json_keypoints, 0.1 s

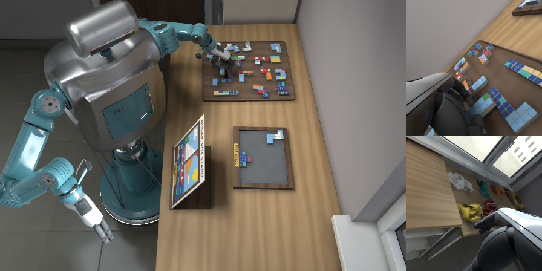R 473 -330 231, 0 0 -100, 100 0 0, 96, tips 15 -12 123, 21 106 124, 4 106 125. L 97 520 51, 0 0 -100, -67 -74 0, 8, tips 18 -30 106, 18 -63 108, 6 -44 66. Base. Camera 1015 -354 1299, -45 36 -82, 65 76 -2
{"right": {"points": [473.1, -329.6, 350.7, 415.3, -329.7, 230.7, 531.3, -329.7, 230.8], "thumb": [15.0, -12.0, 123.1], "index": [21.2, 105.6, 124.3], "middle": [4.0, 106.3, 125.3]}, "left": {"points": [96.8, 520.0, 170.9, 87.4, 509.8, 50.9, 106.5, 530.8, 51.0], "thumb": [17.8, -30.1, 106.2], "index": [17.9, -63.2, 107.7], "middle": [6.5, -43.8, 65.7]}, "base": [0.0, 0.0, 0.000]}

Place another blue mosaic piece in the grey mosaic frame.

{"right": {"points": [473.9, -329.6, 350.1, 415.9, -329.7, 230.1, 531.9, -329.7, 230.1]}, "left": {"points": [154.9, 526.1, 174.2, 148.2, 519.2, 54.2, 161.6, 534.0, 54.2], "thumb": [17.8, -37.3, 102.6], "index": [18.9, -55.0, 103.8], "middle": [6.5, -43.8, 63.3]}, "base": [-0.1, 0.0, 0.000]}
